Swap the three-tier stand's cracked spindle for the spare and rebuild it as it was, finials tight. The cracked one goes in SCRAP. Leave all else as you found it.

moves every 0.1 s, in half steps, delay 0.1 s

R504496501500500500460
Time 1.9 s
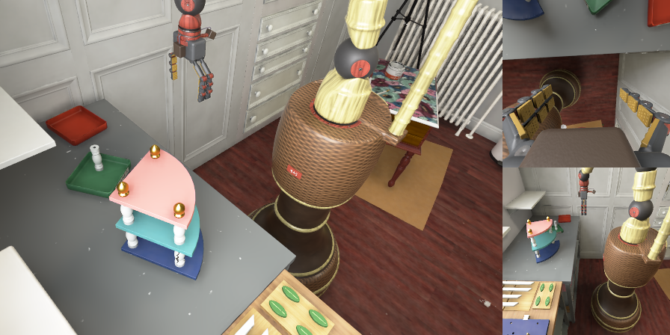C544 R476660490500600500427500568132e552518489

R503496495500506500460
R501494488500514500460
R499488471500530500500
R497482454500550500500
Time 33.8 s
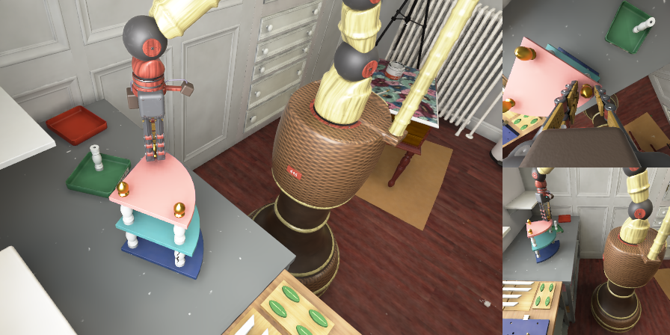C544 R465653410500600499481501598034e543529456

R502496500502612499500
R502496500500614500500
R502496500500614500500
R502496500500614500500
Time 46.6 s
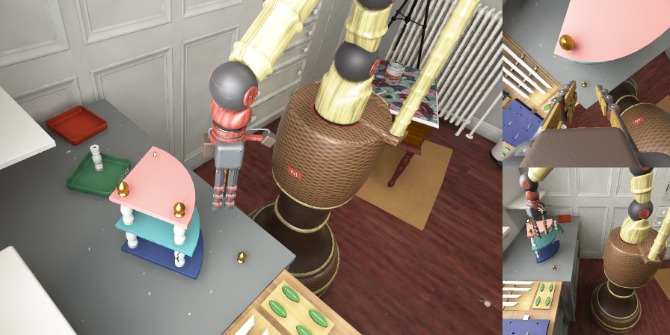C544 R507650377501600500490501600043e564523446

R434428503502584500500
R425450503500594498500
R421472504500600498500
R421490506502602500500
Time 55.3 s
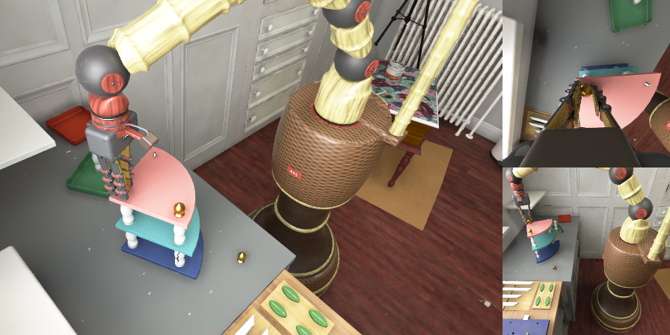C544 R454653377499600500525500597022e533544437

R502502500502382500500
R502502500502382500500
R502502500502382500500
R502502500502380500500
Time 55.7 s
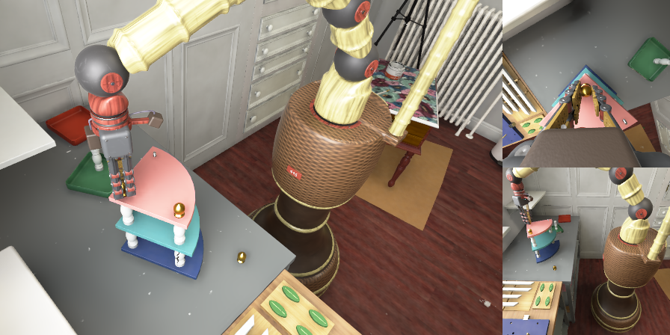C544 R454653377500600500447500585022e532544437

R504502501502380500500
R504502501502382500500
R504502501500382500500
R504502499500380502500
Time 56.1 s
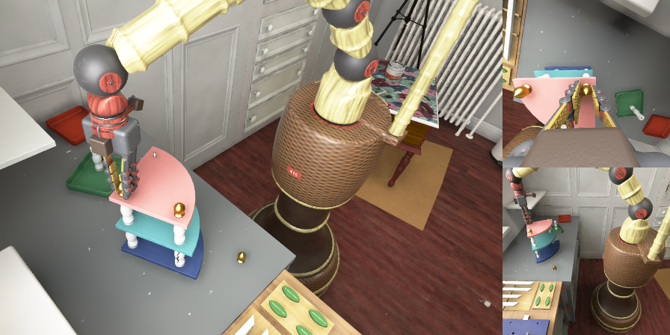C544 R454653377500600500402500520022e532545437

R504502499500380502500
R504502499500382500500
R504502501500382500500
R504502501500380502500
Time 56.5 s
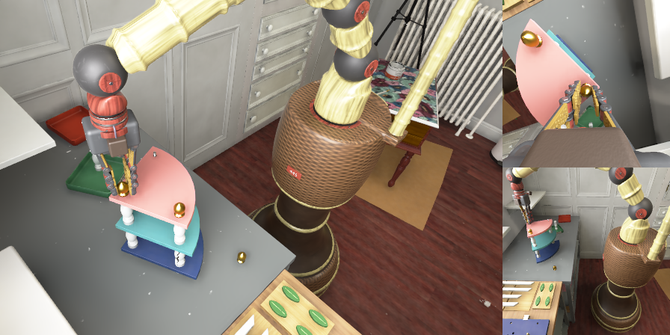C544 R453653377500600500418500443022e532545437

R506502501500380502500
R506502501500382500500
R506502501500392500500
R504502501500404500500
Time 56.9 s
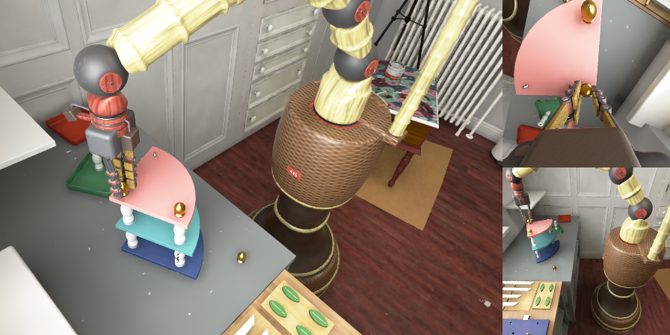C544 R453653377500600500485500401022e532545437

R504502501500430500500
R503502503500454500500
R505502503500478500500
hold
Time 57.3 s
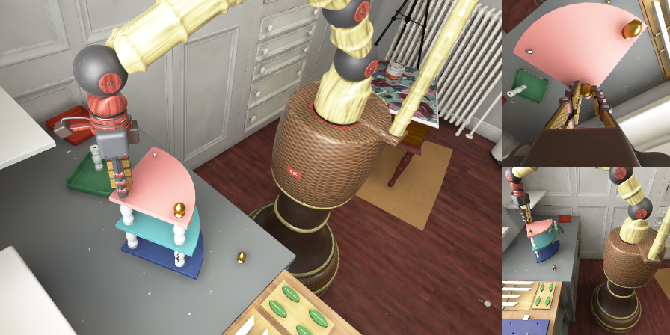C544 R453653377500600500535500406022e532545437

R503502503500498500500
hold
hold
R503502503500500500512
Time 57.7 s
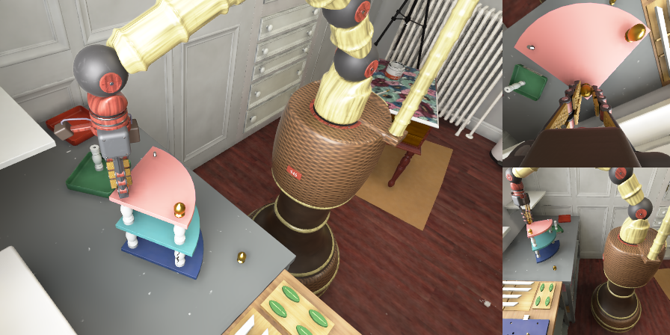C544 R453653377500600500538500408022e532545437

hold
hold
hold
hold
hold
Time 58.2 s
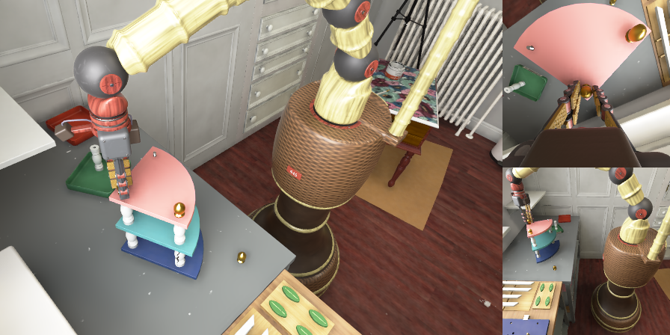C544 R454654377500600500538500408030e532545437

hold
hold
R504496501500508500500
R502496500500522500500
R502496500500546500500
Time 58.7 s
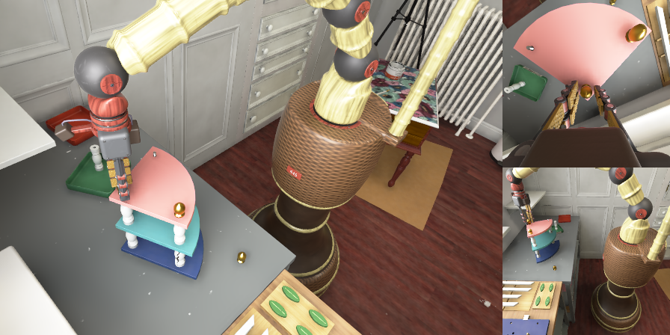C544 R454654377500600500537500407034e532545437

R501496502500574502500
R501496502500596502500
R503496503500608500500
R502496500500612500500
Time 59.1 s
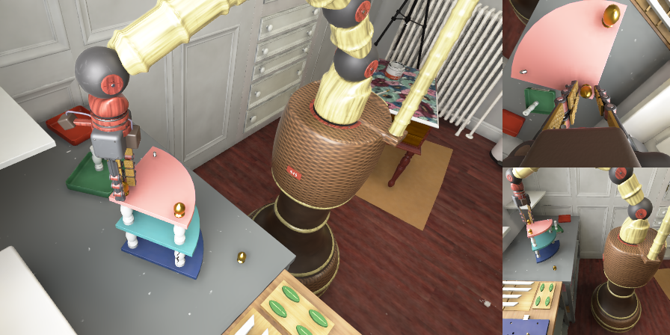C544 R454653377499600500492500400034e533544437

R502496500500614500500
R502496500498614500500
R501496502498614500500
R501496504500614500500
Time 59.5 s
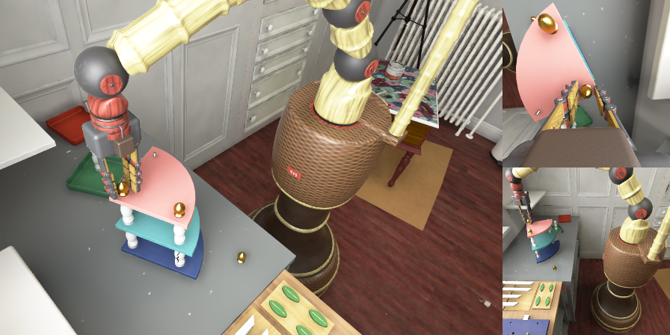C544 R454653377500600500424500435034e533545437

R501496502500612500500
R502496500500612500500
R502496500500614500500
R501496502500614500500
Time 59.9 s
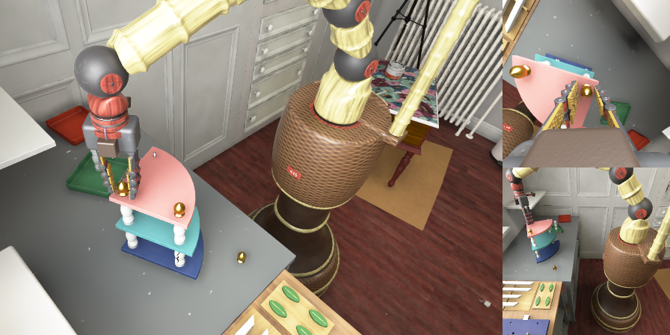C544 R454653377500600500400500507034e533545437

R501496502500614500500
R501496502500612500500
R502496500500612502500
R502496500500614502500
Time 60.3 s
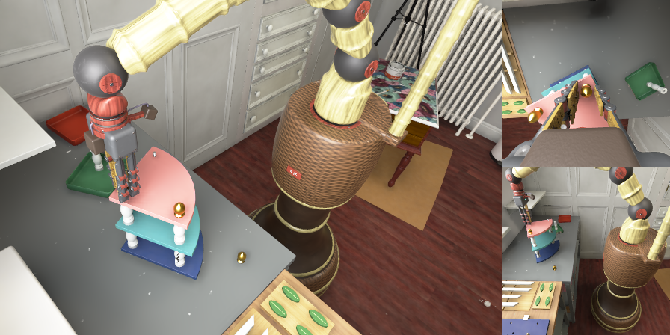C544 R454653377500600501435499576034e532545437

R503496503498614500500
R503496503498614500500
R501496502500612500500
R502496500500612500500
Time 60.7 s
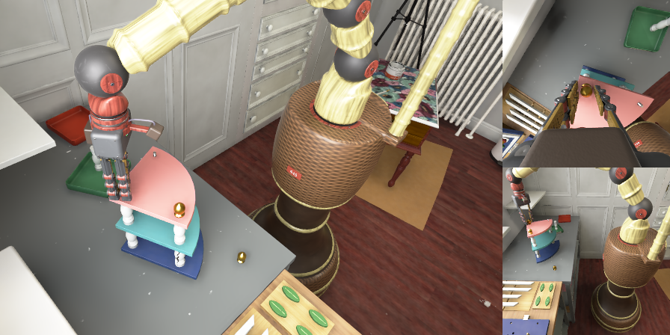C544 R454653377500600500507500600034e533545438

R502496500500614500500
R501496502498614500500
R501496502500614502500
R501496502500614502500
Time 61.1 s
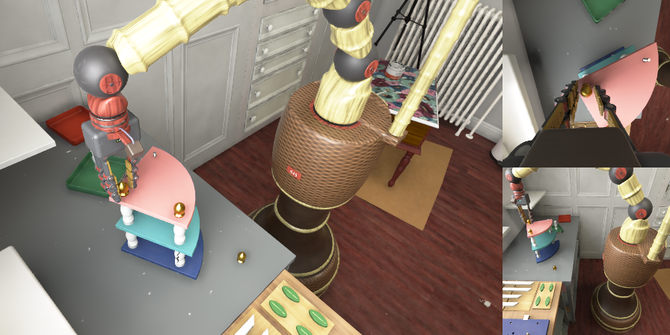C544 R454653377500600501576500566034e533545437

R502496500500614500500
R502496500498606500500
R501496502498596500500
R501496502500576500500
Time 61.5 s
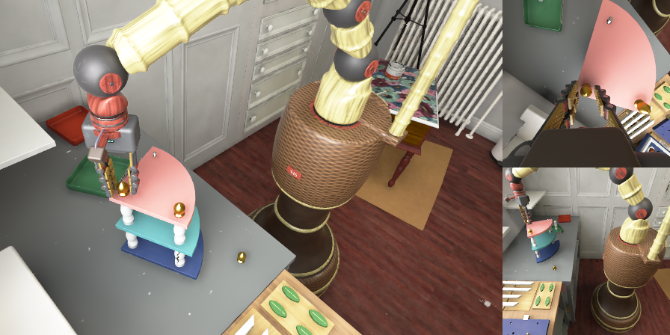C544 R454653377500600501600500494034e533545437

R501496502500554500500
R502498500500530500500
Re492500492
hold
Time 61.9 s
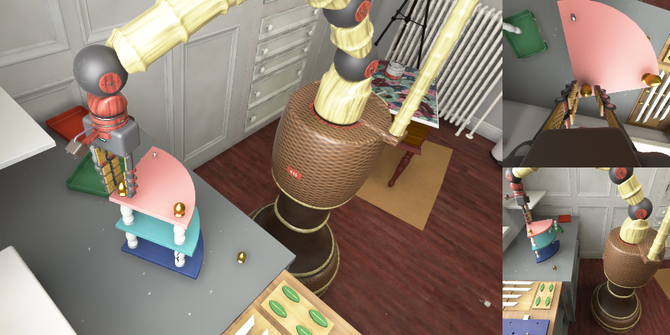C544 R454653377500600500589500455034e532545437

R503496503
hold
R503496503500500500466
hold
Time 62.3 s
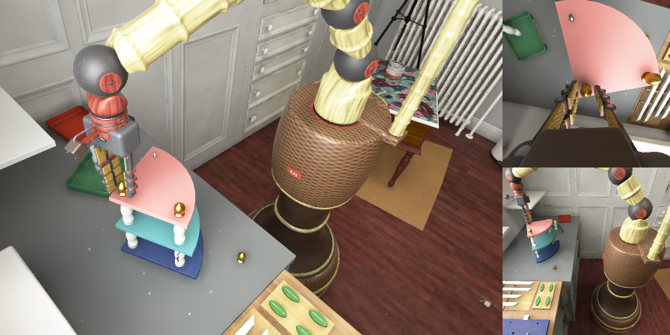C544 R454653377500600500589500454034e532544437

hold
R501498502
hold
hold
hold
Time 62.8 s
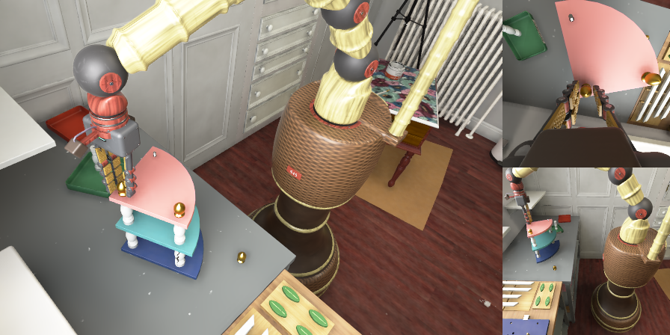C544 R454653377500600500589500454027e532544437

hold
hold
hold
hold
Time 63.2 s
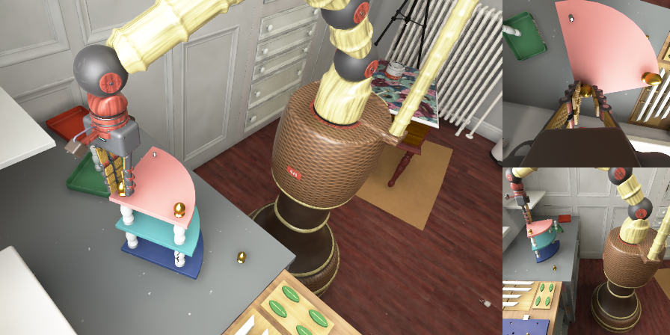C544 R454653377500600500589500454023e532544437

hold
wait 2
R502496500500498502500
R502498500500486502500
R502498500500468500500
